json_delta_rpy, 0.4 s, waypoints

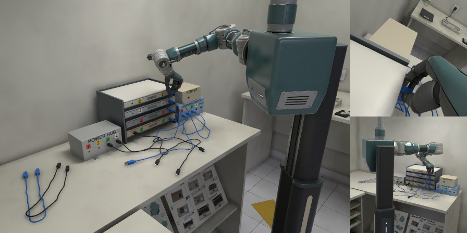R 300 -606 206, 12 -16 -98, -81 -59 0, 8, tips 13 36 123, 24 58 125, 6 59 125, -10 43 56, -22 42 51. Base. Camera 427 785 639, -10 -92 -38, -99 11 -1

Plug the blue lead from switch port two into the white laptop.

{"arm": {"position": {"x": 0.1, "y": 1.7, "z": -3.4}, "rotation": {"roll": 0.1, "pitch": 0.1, "yaw": 0.6}, "grip": 0.00, "thumb": {"thumb_x": 9.4, "thumb_y": 44.6, "thumb_z": -28.8}, "index": {"index_x": -4.6, "index_y": -24.7, "index_z": -12.2}, "middle": {"middle_x": -1.0, "middle_y": -24.1, "middle_z": -13.9}, "ring": {"ring_x": -0.2, "ring_y": -0.4, "ring_z": 0.1}, "little": {"little_x": 0.5, "little_y": -0.3, "little_z": 0.1}}, "base": {"forward": 0.7, "left": -0.5, "turn_left": 0.1}}
